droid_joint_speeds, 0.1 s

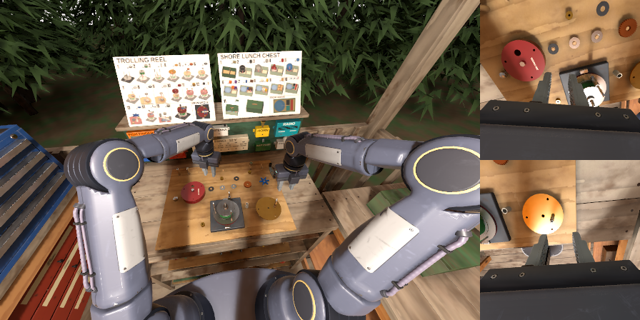R joints 6 15 9 107 -26 61 16, 414 -248 184, 0 0 -100, 0 -100 0, 40. L joints -20 46 1 74 -20 69 9, 543 59 172, 0 0 -100, -34 -94 0, 27. Torso joints 565. Base. Camera 54 -12 722, 71 -10 -70, -14 -99 0

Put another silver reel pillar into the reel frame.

[0.00, 0.00, 0.00, 0.00, 0.00, 0.00, 0.00, 0.64, 0.37, 0.33, -0.03, -0.63, 0.00, 0.16, -0.48, 0.75, 0.000, 0.000, 0.000, 0.00]
